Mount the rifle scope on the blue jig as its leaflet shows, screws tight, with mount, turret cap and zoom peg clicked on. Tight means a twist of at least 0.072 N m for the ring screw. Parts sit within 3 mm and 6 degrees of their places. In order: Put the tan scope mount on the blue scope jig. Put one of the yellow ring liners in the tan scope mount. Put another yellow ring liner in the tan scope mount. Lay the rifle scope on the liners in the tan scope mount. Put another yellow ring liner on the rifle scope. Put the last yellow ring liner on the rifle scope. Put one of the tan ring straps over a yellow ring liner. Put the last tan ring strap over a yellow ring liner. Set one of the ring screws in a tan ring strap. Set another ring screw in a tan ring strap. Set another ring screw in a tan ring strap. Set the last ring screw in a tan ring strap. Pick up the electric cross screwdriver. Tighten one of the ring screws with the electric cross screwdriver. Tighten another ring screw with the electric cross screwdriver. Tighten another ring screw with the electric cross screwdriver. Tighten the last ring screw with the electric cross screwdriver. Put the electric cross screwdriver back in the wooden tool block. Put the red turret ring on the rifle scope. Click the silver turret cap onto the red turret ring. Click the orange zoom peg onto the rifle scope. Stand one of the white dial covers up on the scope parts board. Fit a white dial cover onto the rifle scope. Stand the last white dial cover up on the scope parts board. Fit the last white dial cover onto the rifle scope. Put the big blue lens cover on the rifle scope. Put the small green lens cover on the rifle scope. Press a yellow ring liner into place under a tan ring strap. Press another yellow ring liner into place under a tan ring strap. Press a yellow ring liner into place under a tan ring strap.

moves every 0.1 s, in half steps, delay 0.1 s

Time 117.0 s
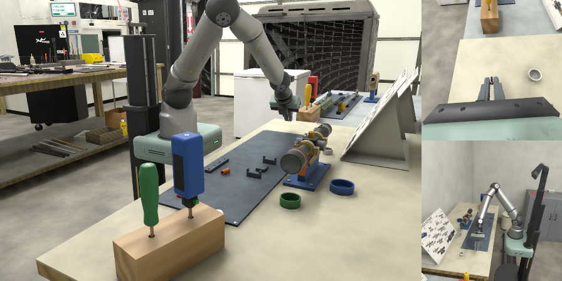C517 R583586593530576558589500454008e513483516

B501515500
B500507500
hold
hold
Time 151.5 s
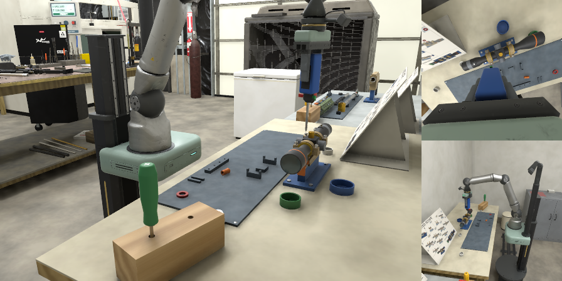C517 R571532486500600500428500430042e483467507

hold
hold
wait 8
R500500500
R500502500
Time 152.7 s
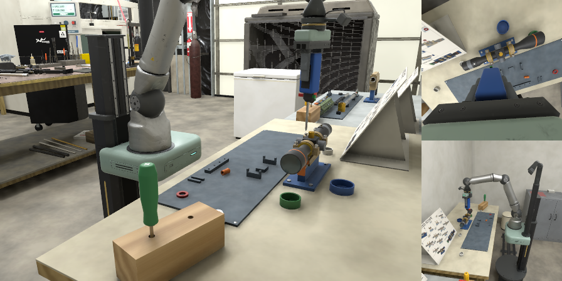C517 R571532487500600500428500430042e483466507

R500502500
R500502500
hold
R500502500
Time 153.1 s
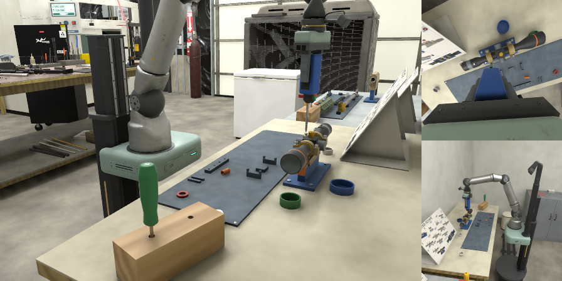C517 R571533487500600500428500430042e483467507

R498502500
R498502500
R500500500
R500502500
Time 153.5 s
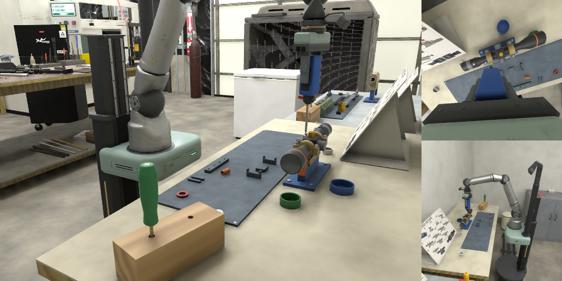C517 R571533487500600500428500430042e483466507

R500502500
R498502500
hold
hold
hold
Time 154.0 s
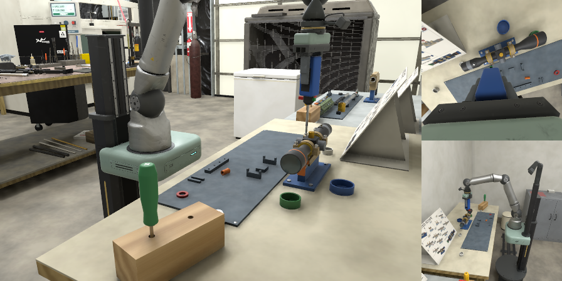C517 R571534486500600500428500430042e483466507

R500498500500500500500
hold
hold
hold
hold
hold
R500500500
hold
R500502500
hold
hold
R500500500
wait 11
R500498500
R500496500
R500494500
R500492500
hold
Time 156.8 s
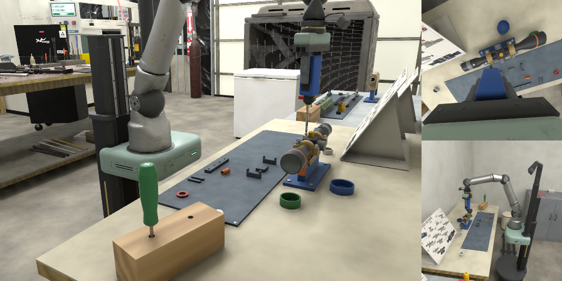C517 R571533486500600500428500430042e483466507

R500496500
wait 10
R498498500
hold
hold
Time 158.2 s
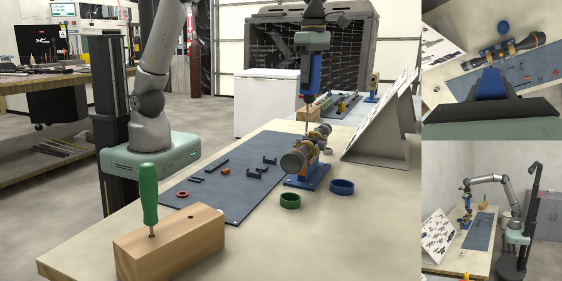C517 R571533486500600500428500430042e483466507

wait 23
R504496500500500502500
hold
hold
hold
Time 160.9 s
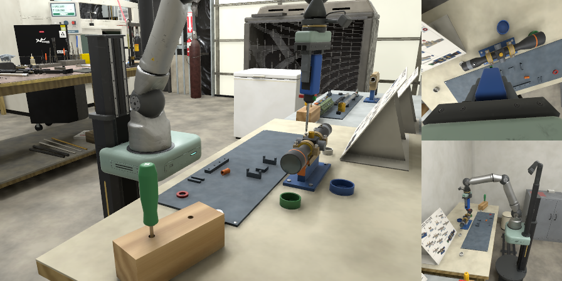C517 R572533486499600500428499430042e484467507

R500498498502500500500
hold
hold
hold
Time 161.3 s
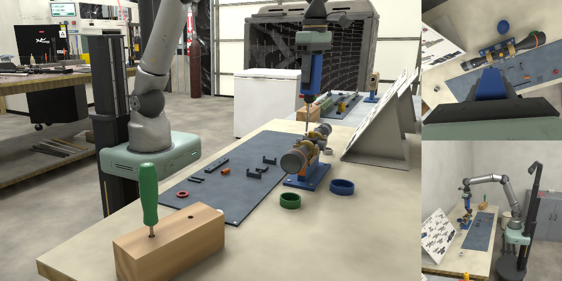C517 R572533486499600501428500430042e484467506

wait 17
R500498498
hold
hold
hold
hold
hold
hold
R498500500
hold
R500500500
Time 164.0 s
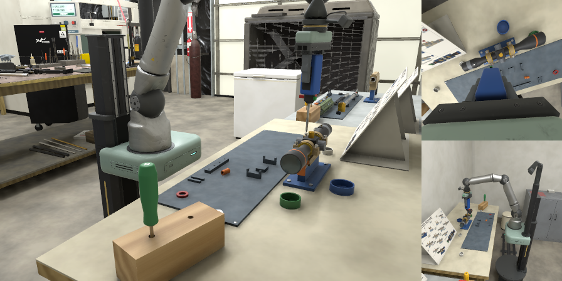C517 R571533486499600501428500430042e484467506

R500502502
R500502502
R500502500
hold
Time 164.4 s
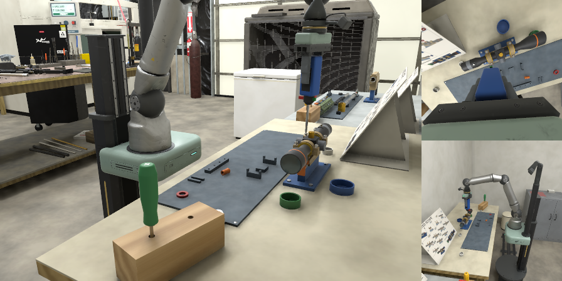C517 R571534486499600501428500430042e484467506

R500502500
R500498500
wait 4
R500500500
R500504500
R500506500
R500508500
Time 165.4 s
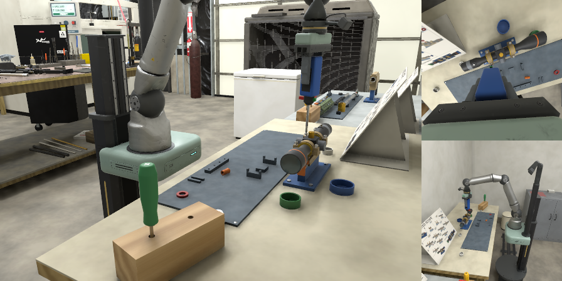C517 R571534486499600501428500430042e484467506

hold
hold
R500506500
hold
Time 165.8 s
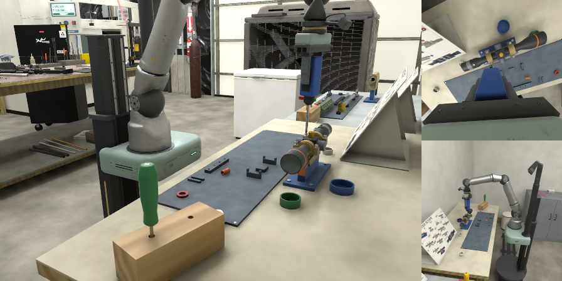C517 R571534486499600501428500430042e484467506

hold
R500506500
hold
R500508500
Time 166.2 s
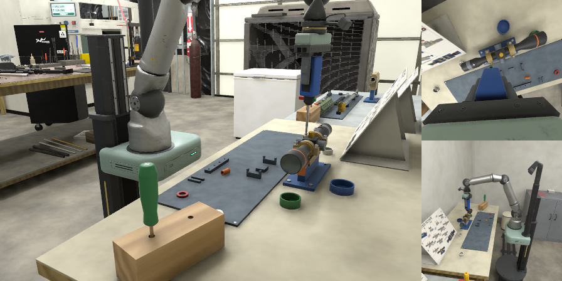C517 R571534486499600501428500430042e484467506

hold
R500506500
hold
hold
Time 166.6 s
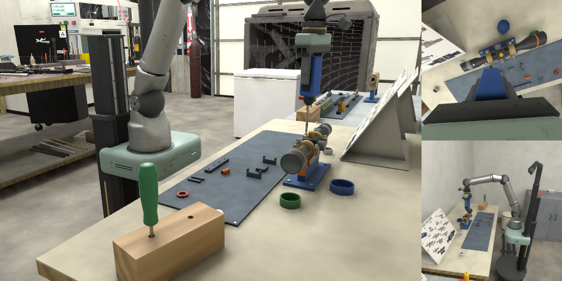C517 R571534486499600501428500430042e484467506

R500508500
hold
R500506500
hold
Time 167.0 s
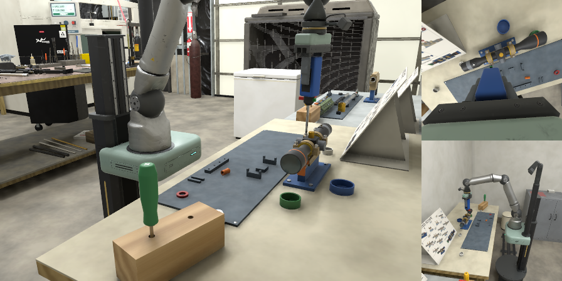C517 R571534486499600501428500430042e484467506

R502498500
hold
hold
hold
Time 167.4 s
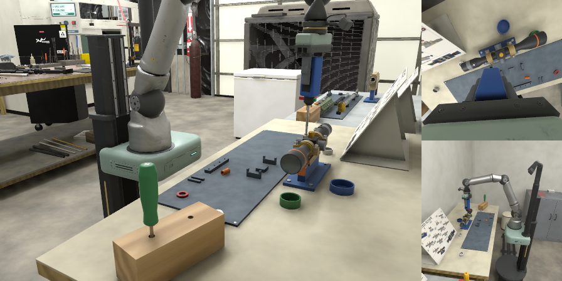C517 R572534486499600501428500430042e485467506

hold
R500500500
R500504500
R500506500
hold
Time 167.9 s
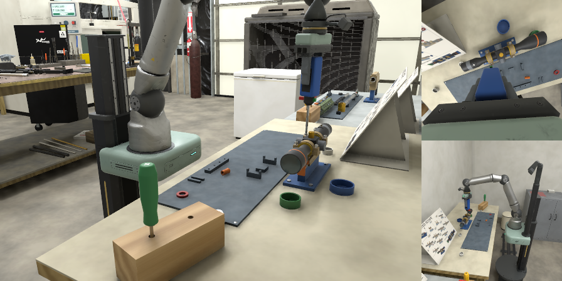C517 R572534486499600501428500430042e484467506

R500508500
hold
hold
R502506500
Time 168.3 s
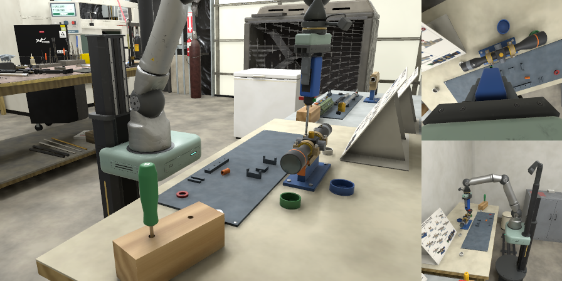C517 R571534486499600501428500430042e484467506

hold
R500506500
hold
hold
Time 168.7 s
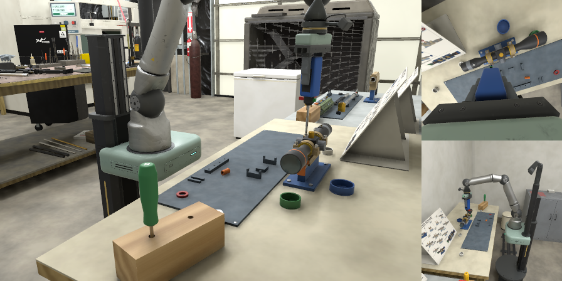C517 R572534486499600501428500430042e484467506

R500508500
hold
hold
hold
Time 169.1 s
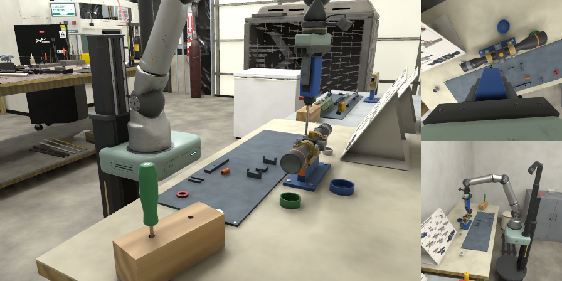C517 R571534486499600501428500430042e484467506

R500506500
hold
hold
R500508500
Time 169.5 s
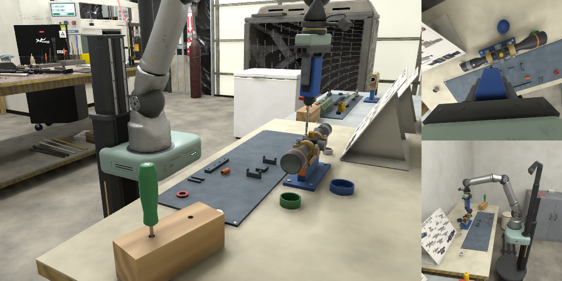C517 R571534486499600501428500430042e484467506

hold
hold
hold
hold
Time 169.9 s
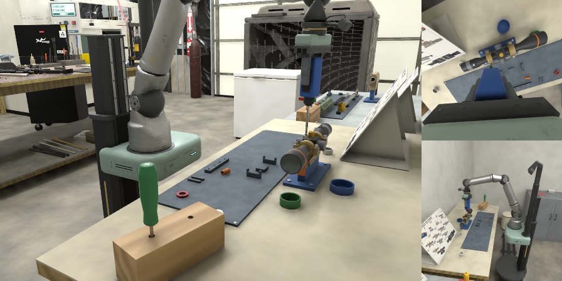C517 R571535486499600501428500430042e484467506

R500508500
hold
hold
hold
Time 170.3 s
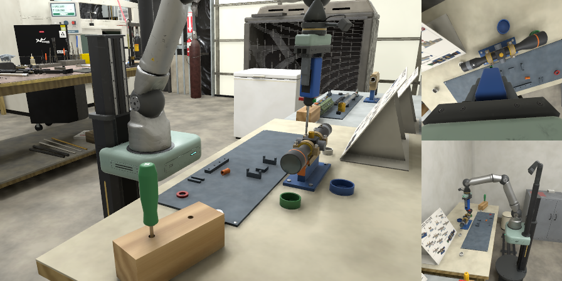C517 R571535486499600501428500430042e484467506

hold
hold
hold
hold
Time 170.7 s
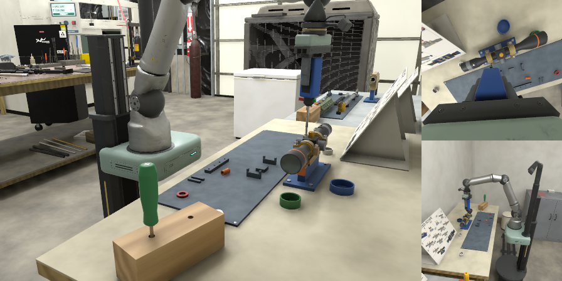C517 R571535486499600501428500430042e484467506

R500508500
hold
hold
hold
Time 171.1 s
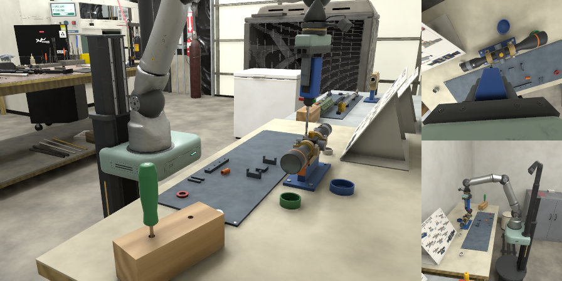C517 R571535486499600501428500430042e484467506

hold
hold
hold
hold
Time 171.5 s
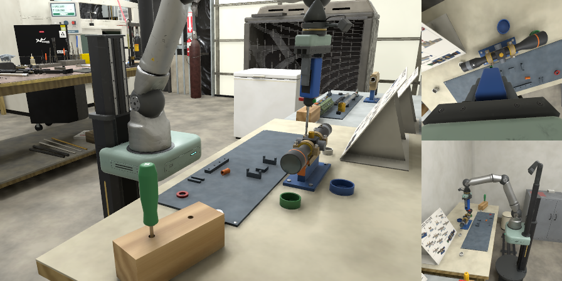C517 R571535486499600501428500430042e484467506

hold
R500508500
hold
hold
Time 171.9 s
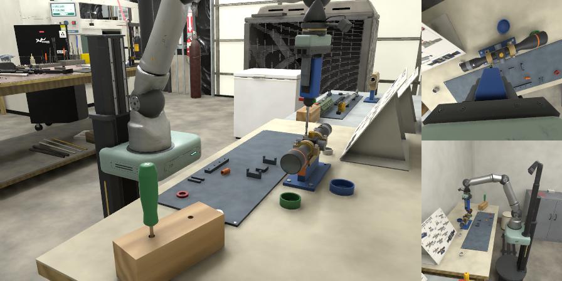C517 R571535486499600501428500430042e484467506

hold
hold
hold
hold
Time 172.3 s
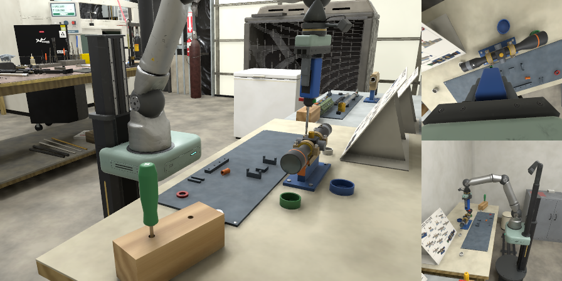C517 R571535486499600501428500430042e484467506

hold
hold
hold
R500508500
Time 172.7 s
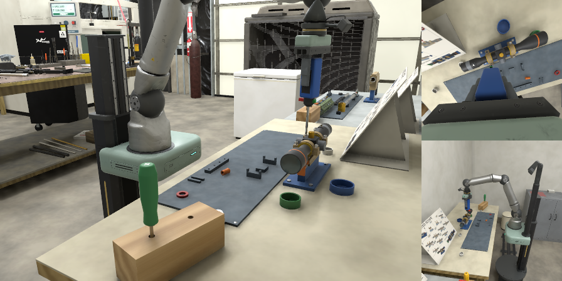C517 R571535486499600501428500430042e484467506

hold
hold
hold
hold
